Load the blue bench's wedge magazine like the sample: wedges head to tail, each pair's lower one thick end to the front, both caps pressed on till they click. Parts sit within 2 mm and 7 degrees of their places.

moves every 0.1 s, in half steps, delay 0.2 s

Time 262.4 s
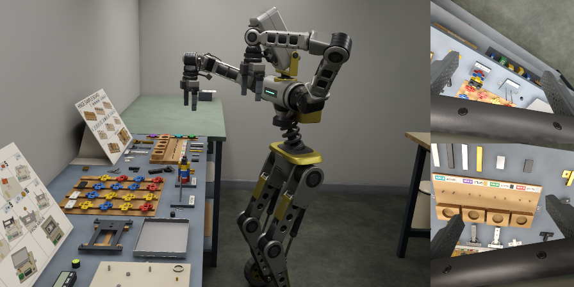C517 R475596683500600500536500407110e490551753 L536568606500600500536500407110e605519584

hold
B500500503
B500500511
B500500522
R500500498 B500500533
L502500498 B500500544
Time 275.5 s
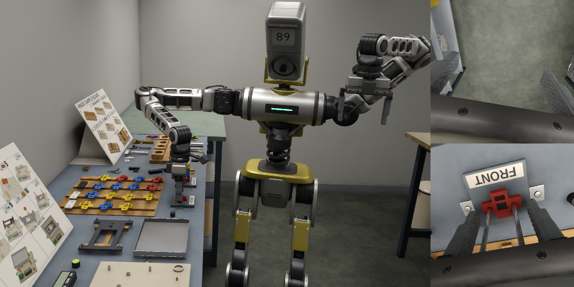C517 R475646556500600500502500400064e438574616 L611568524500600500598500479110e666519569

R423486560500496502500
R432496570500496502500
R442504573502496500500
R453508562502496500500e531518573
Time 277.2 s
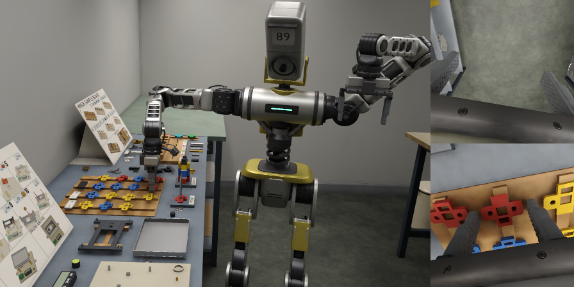C517 R449650579500600500506500400064e446578649 L611568524500600500598500479110e666519569

R500500500500500500460
R500500500500500500460
R500500500500500500460
R500500500500500500490
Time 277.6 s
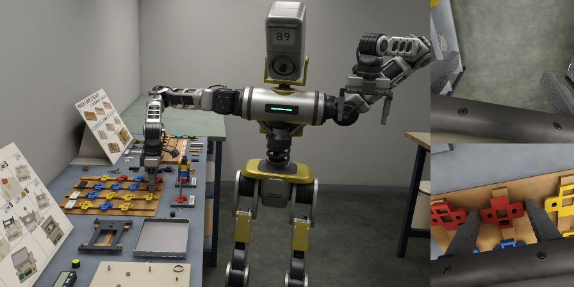C517 R449650579500600500506500400054e446578649 L611568524500600500598500479110e666519569

R500496500500500500490
R500480500500500500490
R503458496
R511432489500502500500e501510504
R522416483
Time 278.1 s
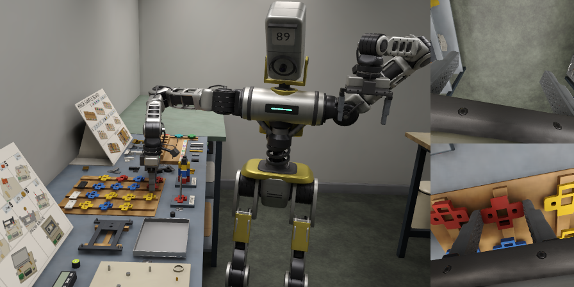C517 R449649579500600500506500400054e446578649 L610568524500600500598500479110e666519569

R538414471500502500500
R554422459500502500500
R567438448500504500500
R574460441
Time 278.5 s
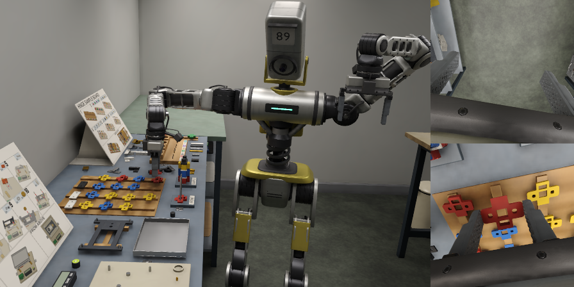C517 R454632575499600499504499400054e445579647 L611568524500600500598500479110e666518569

R577484440500502498500
R572502443500502498500
R554514457
R534520474
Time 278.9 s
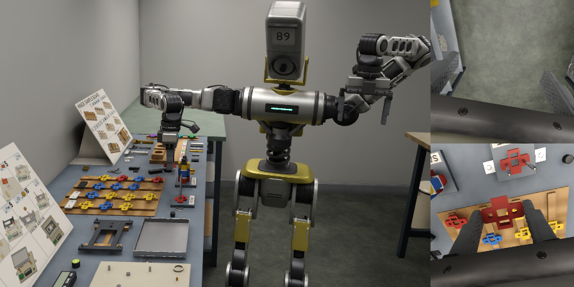C517 R469623563499600500502500400054e439574628 L611568524500600500598500479110e666519569

R514514488
hold
R500500500
hold
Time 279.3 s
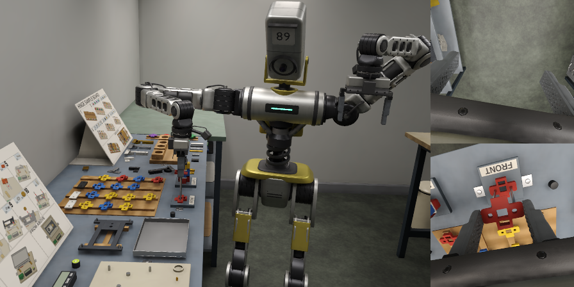C517 R477626556500600500501500400054e438571617 L611568524500600500598500479110e666519569

R500500500
R498506500
R498512500
R500516500
R500518500
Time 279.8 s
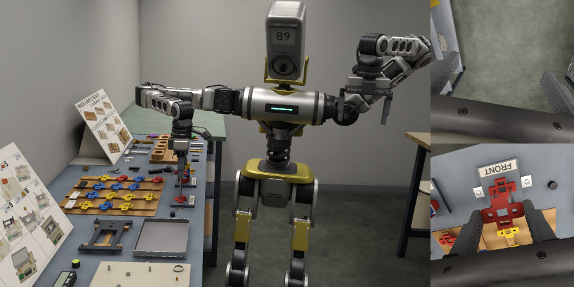C517 R477627556500600500502500400054e438571617 L611568524500600500598500479110e666519569

R500524500
R500532500
R500542500
R500550500
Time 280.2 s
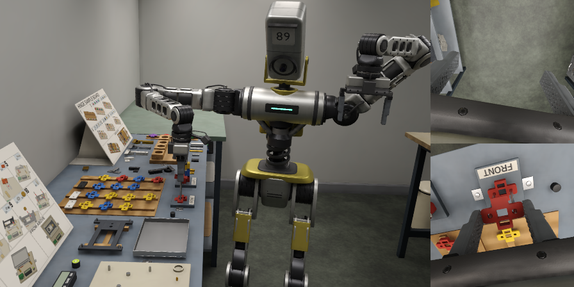C517 R477631556500600500501500400054e438572617 L611568524500600500598500479110e666519569

R500554500
R500552500
R500542500
R500530500
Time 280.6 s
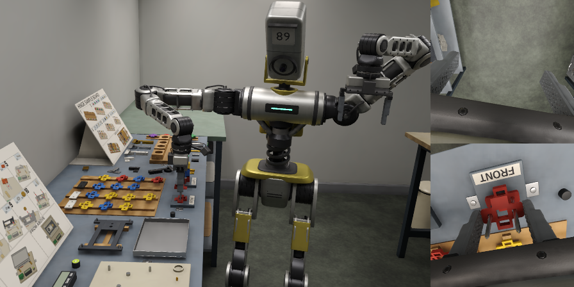C517 R477641556500600500501500400054e438574616 L611568524500600500598500479110e666519569

R500516500
hold
hold
hold
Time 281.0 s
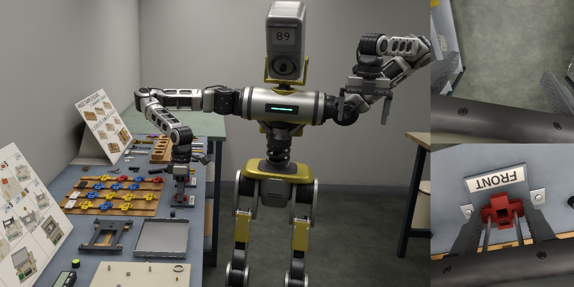C517 R477648556500600500501500400054e438575614 L611568524500600500598500479110e666519569

R500498500500500500510
hold
R500500500
hold
R492494501
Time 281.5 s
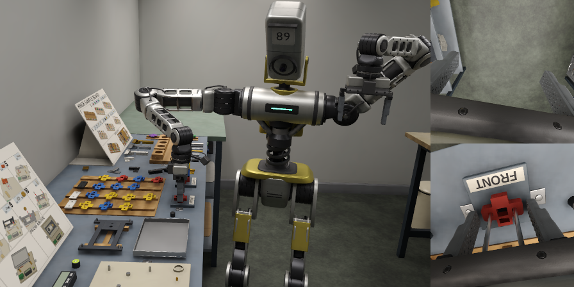C517 R477648556500600500501500400064e438575614 L611568524500600500598500479110e666519569

R476482501
R453476508
R430476523
R414480537
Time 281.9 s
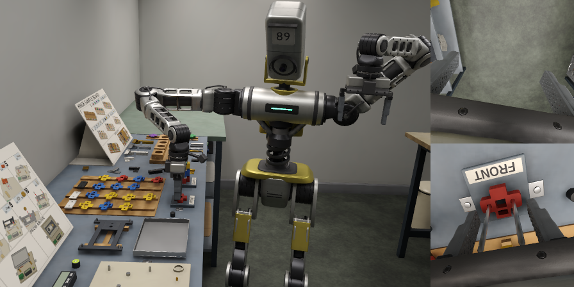C517 R473645557500600500502500400064e438575616 L611568524500600500598500479110e666519569

R411488551e518510591
R412494559e524514590
R415496563e528514580
R415498563e529510572
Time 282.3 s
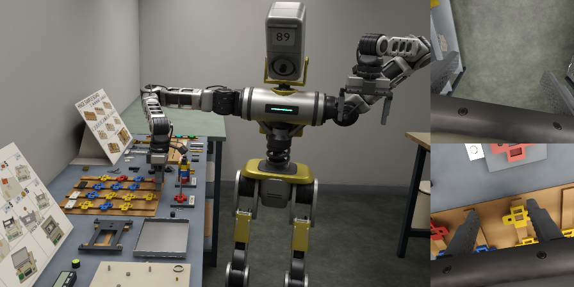C517 R455642566500600500501500400064e440575633 L611568524500600500598500479110e666519569

R417502566e530510564
R416502568e529508554
R416502568e528508548
R419502566
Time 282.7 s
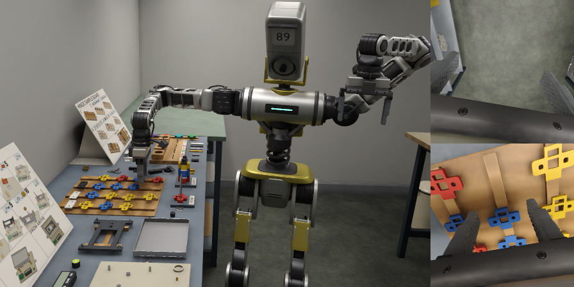C517 R437642580500600500501500400064e446578649 L611568524500600500598500479110e666519569

R425504563
R437506552
R455508536
R473506521
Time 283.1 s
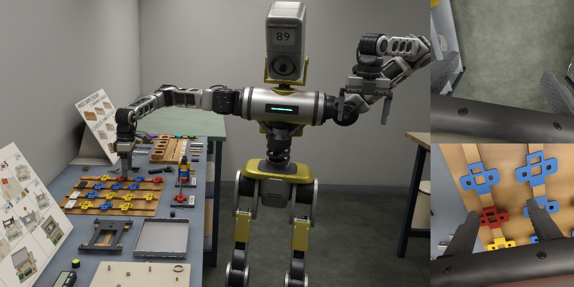C517 R421642594500600500501500400064e452579658 L611568524500600500598500479110e666519569

R489504509
hold
hold
hold
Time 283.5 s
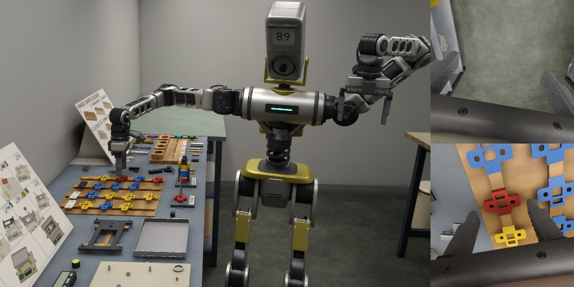C517 R416644598500600500502500400064e452578659 L611568524500600500598500479110e666519569

R500516500e502508502
R500530500
R500532500
R502526500
R500516502
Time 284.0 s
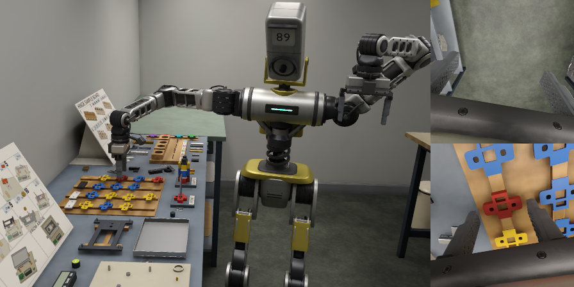C517 R416647598500600500501500400064e452579659 L611568524500600500598500479110e666519569

hold
R500500500
R502500500500500500460
R500500500500500500460
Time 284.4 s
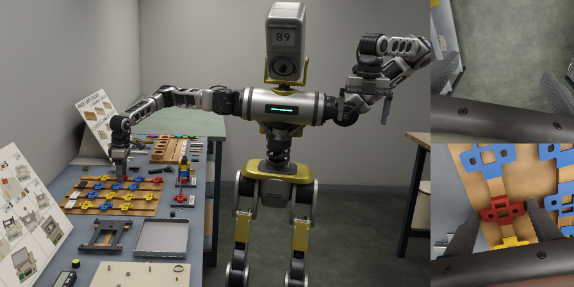C517 R416650598500600500502500400064e452579658 L611568524500600500598500479110e666519569

R500500500500500500460
R500500500500500500490
R500496500500500500490
R502480498500500500490
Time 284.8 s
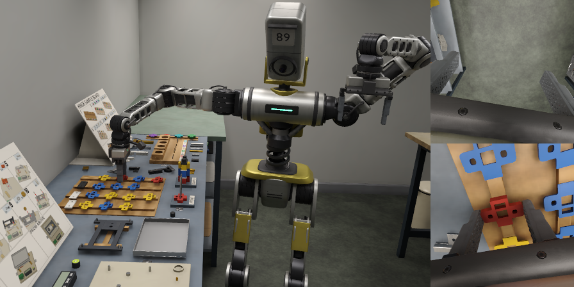C517 R416650598500600500502500400054e452579659 L611568524500600500598500479110e666519569

R509462495
R524442485e505502507
R540428473e502502502
R556430461e495498493
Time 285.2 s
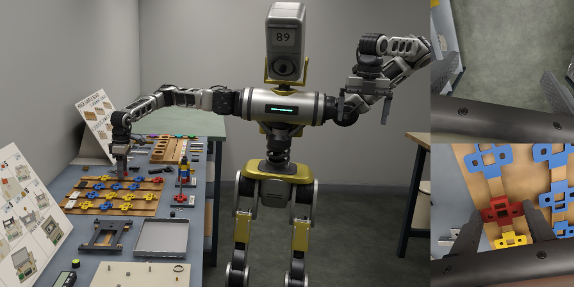C517 R417645597500600500501500400054e452578659 L610568524500600500598500479110e666519569

R569440455e490498487
R575450449e483496476
R580460446e478494467
R584470445e475496460
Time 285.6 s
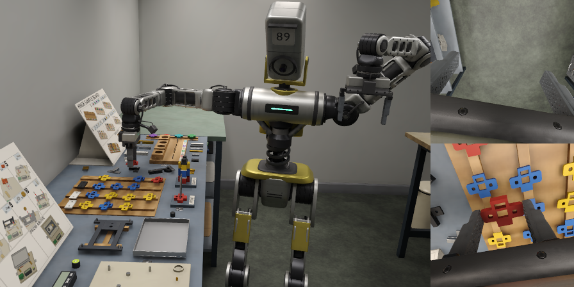C517 R430630589499600500502500400054e452578658 L611568524500600500598500479110e666519569

R586476443e472496452
R586482443
R587488441
R587494441
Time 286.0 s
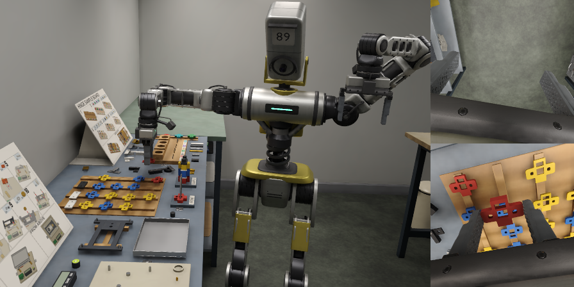C517 R448624576499600500502500400054e446577650 L610568524500600500598500479110e666519569

R587498441
R582506444
R575512449
R557516463
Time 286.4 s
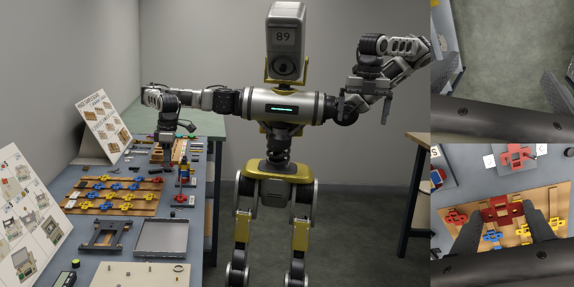C517 R466623564499600500502500400054e440574633 L611568524500600500598500479110e666519569

R535516476
R515510490
hold
R500500500
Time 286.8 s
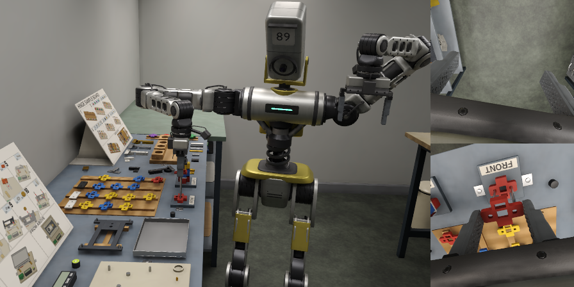C517 R477626556500600500502500400054e438572618 L611568524500600500598500479110e666519569

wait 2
R498506500
R498512500
R500516500
R500516500
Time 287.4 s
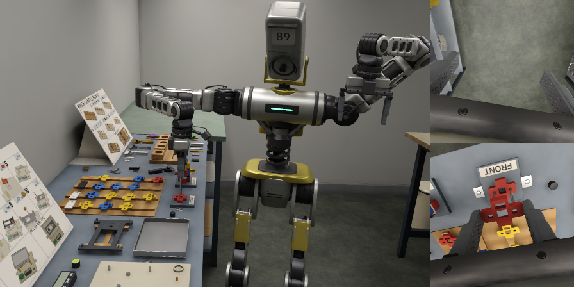C517 R477627556500600500502500400054e438573617 L611568524500600500598500479110e666519569

R500522500
R500530500
R500542500
R500550500
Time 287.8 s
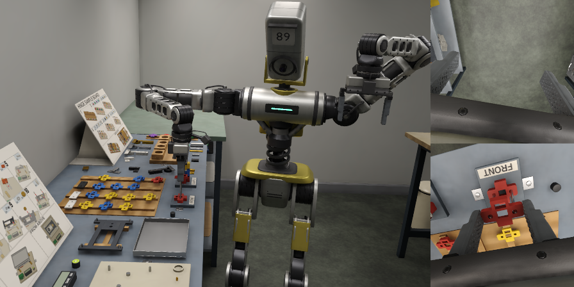C517 R477631556500600500502500400054e438573617 L611568524500600500598500479110e666519569

R500554500
R500552500
R500540500
R500528500
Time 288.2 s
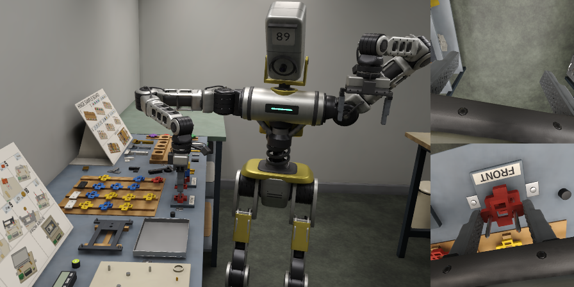C517 R477641556500600500502500400054e438575616 L611568524500600500598500479110e666519569

R500514500
hold
R500500500
hold
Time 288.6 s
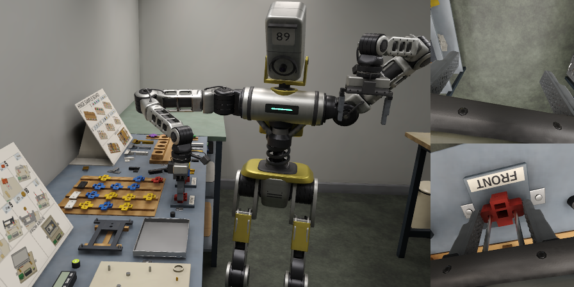C517 R477647556500600500502500400054e438576615 L611568524500600500598500479110e666519569

R500500500500500500510
hold
hold
hold
hold
